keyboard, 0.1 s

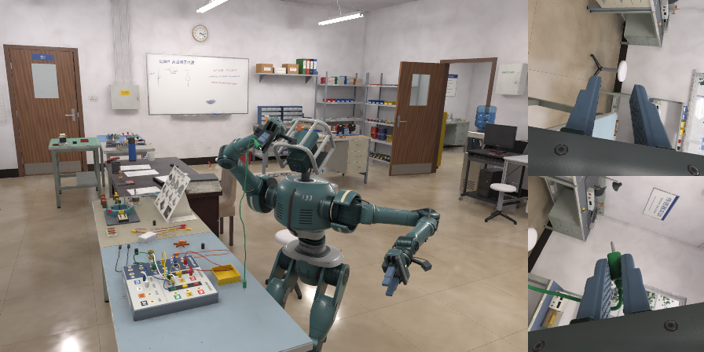R -10 192 1246, -28 15 -95, 44 -86 -27, 12. L 401 613 1112, -52 36 -78, -40 -90 -14, 30. Base. Camera 846, 1 23 97, 100 -2 0

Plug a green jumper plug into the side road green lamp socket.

R> d4 f16 s8 i1 e1 j1 x12
